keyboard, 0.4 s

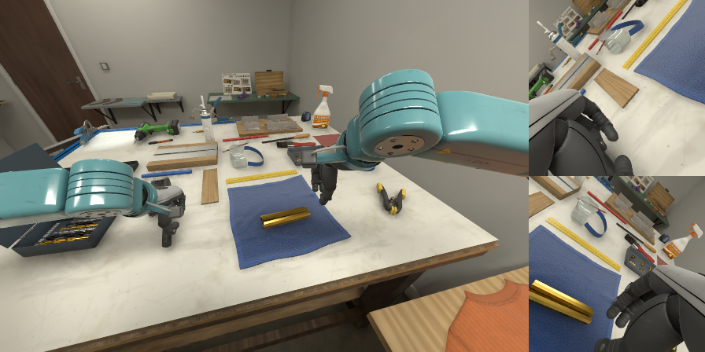R 123 253 293, 0 100 0, 0 0 100, 26, tips 15 26 124, 21 68 125, 4 67 125. L -215 351 294, 0 100 0, 7 0 -100, 11, tips 17 -28 107, 18 -66 109, 7 -43 75. Base. Head 0 35. Camera 439, 0 58 82, 100 0 0

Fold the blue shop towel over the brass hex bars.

R> x1 L> z82 thumb 1 37 16 index 3 -34 14 middle -2 -61 50
